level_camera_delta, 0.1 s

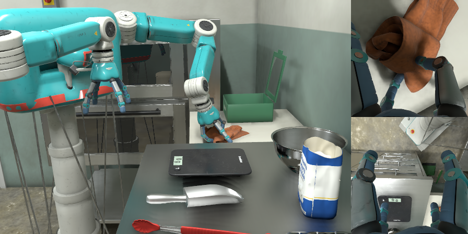R -208 240 930, 0 100 0, 71 0 70, 126, tips 0 -73 123, 72 0 123, 0 72 123, -72 0 123. L 136 439 1165, 34 93 17, 83 -38 41, 32, tips 0 23 124, 96 0 108, 0 -23 123, -96 0 108. Base. Camera 460, -1 29 96, 100 4 0

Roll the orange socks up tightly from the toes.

R500500500t500500500i500500500m500500500 L503499502500500500490t500494500i500500500m500505500r500500500 B500500500
